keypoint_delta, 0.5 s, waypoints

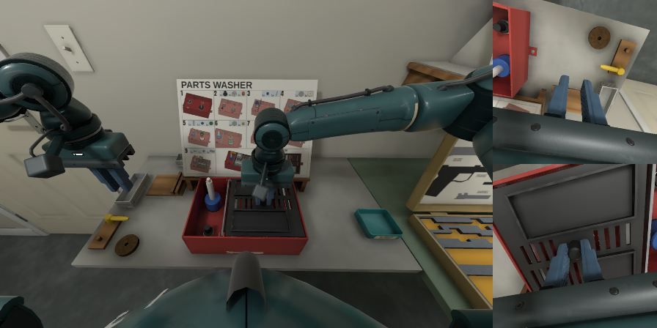R 45 361 261, 0 100 0, -100 0 1, 17. L -274 275 236, 0 100 1, -100 0 1, 18. Base. Head 0 42. Camera 478, 0 67 74, 100 0 0

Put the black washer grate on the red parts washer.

R501503500510500500486500500 L500500500447500501553500499 B500500500
